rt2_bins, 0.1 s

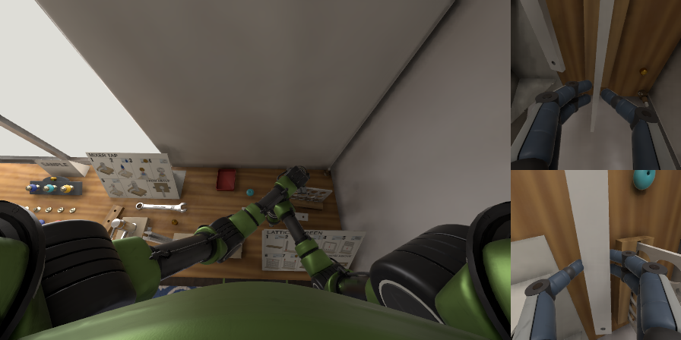R 403 -84 89, 30 0 -96, 95 -10 29, 32, tips 0 -24 144, 12 25 146, -12 25 146. L 507 -240 193, -10 -33 -94, 99 -15 -5, 13, tips 0 16 145, 12 -14 147, -12 -14 147. Base. Head 0 60. Camera 155 -1 1041, 47 0 -88, 0 -100 0

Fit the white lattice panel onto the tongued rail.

0 128 128 128 128 128 128 221 128 128 128 128 128 128 128 128 128 128 128 128 128 128 128 245 128 127 128 128 129 128 128 129 128 128 128 128 128 128
